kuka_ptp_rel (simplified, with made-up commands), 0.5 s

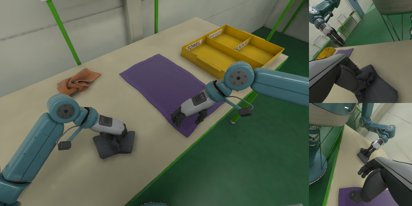R joints 71 54 -79 111 97 -57 -44, 404 -148 96, 0 0 -100, -5 100 0, 52, tips 15 13 124, 21 80 126, 4 80 125. L joints 25 25 -27 113 61 -89 -45, 384 108 44, -1 0 -100, -5 100 0, 1, tips 15 -33 125, 19 -49 125, 4 -49 125. Torso joints 305. Base. Head -5 52. Camera 144 -6 554, 62 -5 -79, -8 -100 0

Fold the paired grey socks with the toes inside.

L: PTP_REL {A1 0.55, A2 -1.27, A3 -1.24, A4 -0.39, A5 -1.23, A6 0.20, A7 0.85}
L: GRIP(30.2)
L: SET_thumb({thumb_x -1.8, thumb_y 29.7, thumb_z 5.5})
L: SET_index({index_x 1.4, index_y -34.1, index_z 4.3})
L: SET_middle({middle_x -0.7, middle_y -26.0, middle_z 2.6})
